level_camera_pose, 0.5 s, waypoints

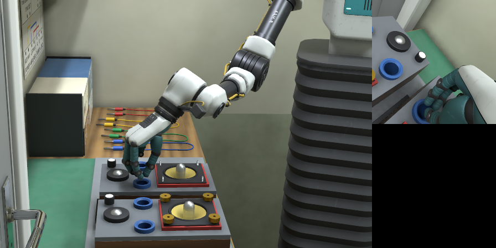R -79 557 1219, -3 100 -2, -89 -4 -46, 1, tips 16 40 123, 23 56 125, 6 57 124, -10 40 65, -21 39 59. Base. Camera 697, 1 34 94, 100 -4 0
R480639555497600498411496454001t500500500i500500500m500500500r500500500l500500500 B500500500

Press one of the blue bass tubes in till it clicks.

R481645555497600498411497454000t500498502i500499500m500500501r500500501l500500501
